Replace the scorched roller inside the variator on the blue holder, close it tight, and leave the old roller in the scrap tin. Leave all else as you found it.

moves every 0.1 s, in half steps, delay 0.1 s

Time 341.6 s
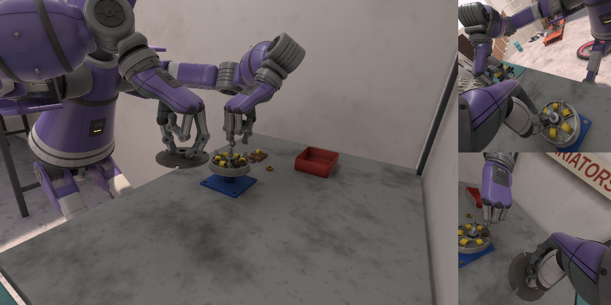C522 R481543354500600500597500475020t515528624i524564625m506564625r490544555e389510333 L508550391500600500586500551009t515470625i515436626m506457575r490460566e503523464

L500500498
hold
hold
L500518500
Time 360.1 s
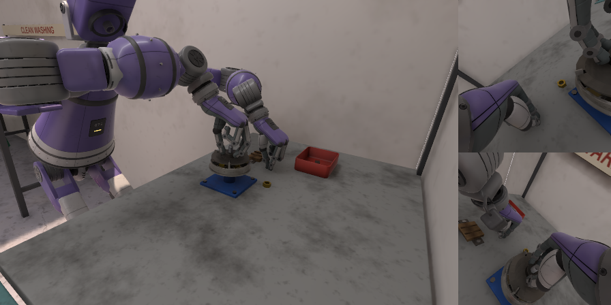C522 R504559396500600500597500475020t514529624i524563626m505563625r490544555e424512350 L534579418500600500420500560000t513458624i517449626m507456566r490458558e504529509

Rt501515496i499491498m500494498 L502500500t504480492i504520491
Rt500505499i500497499m500498499 L502484500t504489495i502511495m500499500r500500501
R500500500500502500500t500499500i500501500m500501500 L501466496500506500500t503505499i499494500m500501505r500501505e502480500
R500500500t500499500i499502500 L495456479500524500500t503516500i498483500m500501508r500501506e504476491
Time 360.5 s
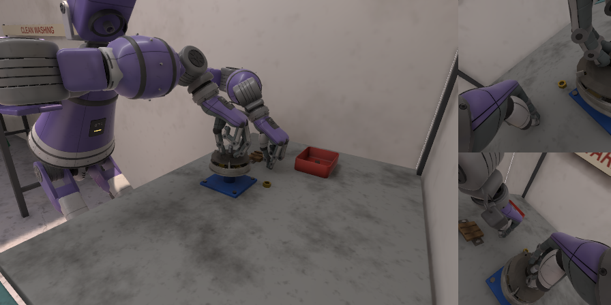C522 R504559396500600500597500474022t514527625i525564626m505564625r490544555e424512350 L534576418500600500421500561000t513458624i517449625m507456568r490459561e504527509

R500496500500500500500t500499500i499502500m500502500 L490462461500542500500t502516501i497483500m500500506r500501505e505484480
R500478500t500498500i500502500m500503500 L489474447500556500500i498487500m500500502r500501503e506492474
R497456497t500495500i500506500m500506500r500499502 L489486447500560500500m500500501e506498468
R488438478t500494500i500507500m500507500r500498505 L489490445500562500500e507500461
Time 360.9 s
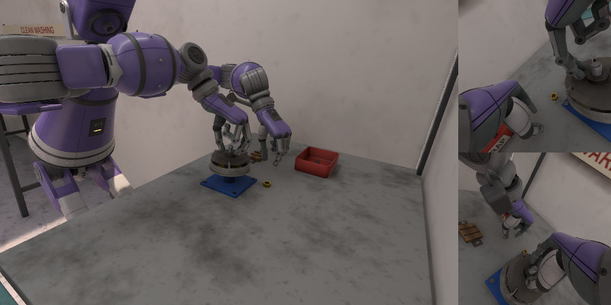C522 R504555396500600500597500474029t514524624i524568626m505568626r490543556e424510350 L532570409500600500447500585014t515474625i515432625m507457573r490460566e505525503

R474434453m501506500r500497506 L487490446500564500500e507502453
R458452422t501498500m501503500r500498507 L489490445498562499500e507504445
R444474398500498500500r500499505 L490492449498558499500
R437488386r500500504 L490496459500546500500
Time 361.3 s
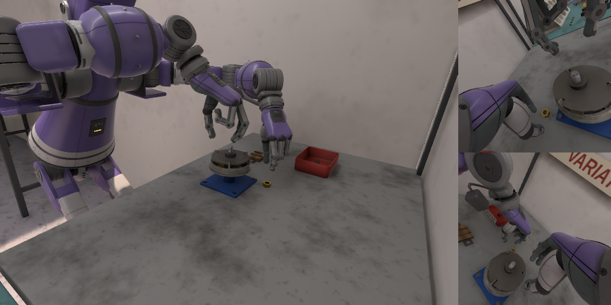C522 R496545381500600500597500475038t515520624i524573626m506573626r490540564e412507342 L529568398500600500487500599015t515474625i515432625m507457574r490460566e507526493

R439490387 L493496471500532500500
R446492398 L496498484500518500500
R452492413e426506477
R465494434e443500485
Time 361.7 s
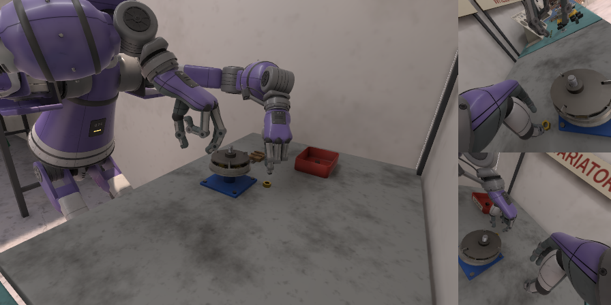C522 R485543360500600501597500475038t515520624i524573626m506573626r490541566e393509335 L528568394500600500503500600015t515474625i515432625m507457574r490460566e507527487

R476494454e461500491
R488498478
R496500493
hold
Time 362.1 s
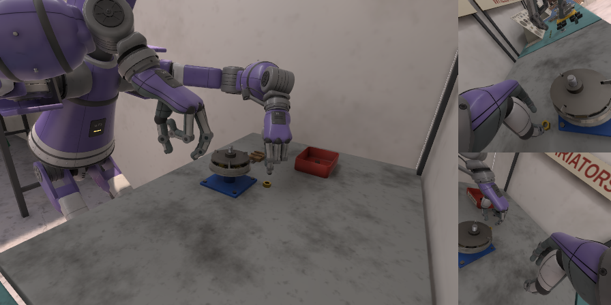C522 R481542354500600500597500475038t515520624i524573626m506573626r490541566e388510333 L528568394500600500503500600015t515474625i515432625m507457574r490460566e507527487

hold
L502516501500510498500
L502532501500516498500
L502544501500514500500
L500544500
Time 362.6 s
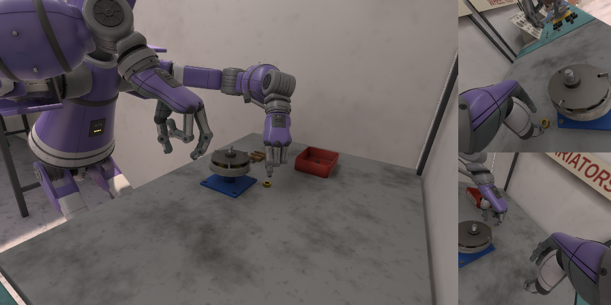C522 R481542354500600500597500475038t515520624i524573626m506573626r490541566e388509333 L529572394501600500510500600015t515474625i515432625m507457574r490460566e506530486

L500538500
L500526500t500495499i500502500
L500514500t500493499i500504500
L500506500t500494500i500504500
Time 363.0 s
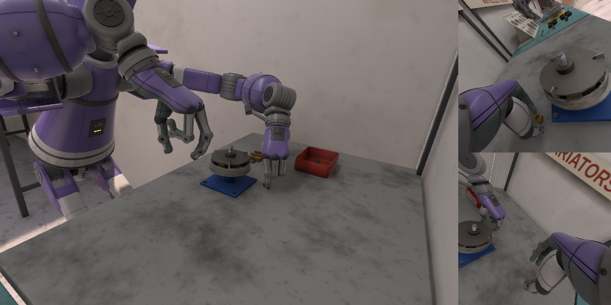C522 R481542354500600500597500475038t515520624i524573626m506573626r490541566e388509333 L529579394500600500511500599013t515472624i515432625m507457574r490460566e506533486

L500502500500502500500i500504500
Lt500497500i500505500
Lt500496500i500505500
Lt500497499i500503499
